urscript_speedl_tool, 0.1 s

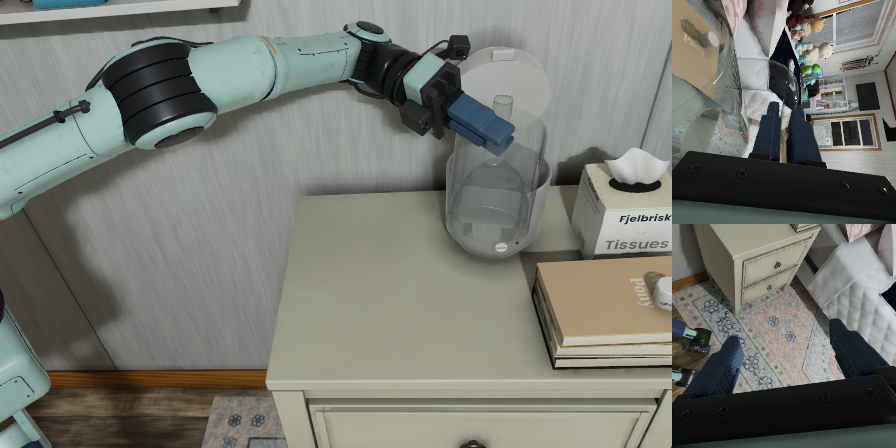R -386 249 30, 63 67 40, 76 -42 -49, 94. L 154 358 560, 67 22 -71, -16 -89 -43, 13. Camera 645, -6 64 76, 100 10 0

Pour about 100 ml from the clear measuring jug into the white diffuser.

speedl(in_tool([0.000, 0.000, 0.000, 0.00, 0.00, 0.00]), a=5) # right
rq_move(0) # right
speedl(in_tool([0.000, 0.000, 0.000, 0.00, 0.00, 0.00]), a=5) # left
rq_move(254) # left
